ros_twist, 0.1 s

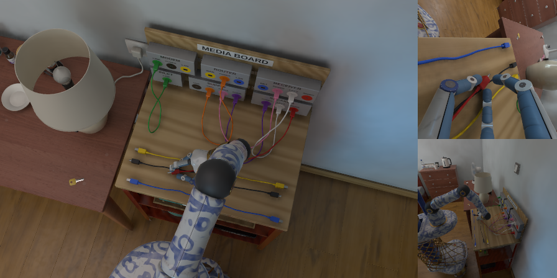R 474 50 806, -17 76 -63, 78 49 39, 24, tips 0 -20 147, 17 10 147, -17 10 147. Base. Camera 92 -105 2248, 33 4 -94, 12 -99 0

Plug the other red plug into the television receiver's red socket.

twist: {linear: {x: 0.000, y: 0.001, z: -0.027}, angular: {x: 0.00, y: 0.00, z: 0.00}}
gripper: {position: 0.024}
thumb: {thumb_x: 0.000, thumb_y: 0.000, thumb_z: 0.000}
index: {index_x: 0.000, index_y: 0.000, index_z: 0.000}
middle: {middle_x: 0.000, middle_y: 0.000, middle_z: 0.000}
cmd_vel: {linear: {x: 0.000, y: 0.000}, angular: {z: 0.00}}
